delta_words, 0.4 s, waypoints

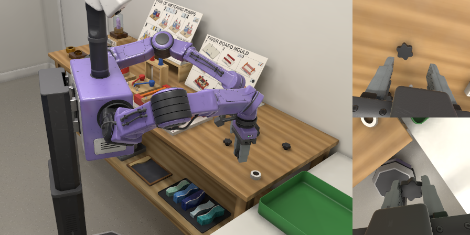R 246 772 1066, 0 100 0, 23 0 -97, 34. L 250 871 1403, -1 100 0, -65 -1 76, 56. Base. Camera 958, 2 51 86, 100 -4 0

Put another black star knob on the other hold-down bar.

R left 1 up 1 away 1 close 34 L right 8 down 70 near 12 tipright 1 B500500500
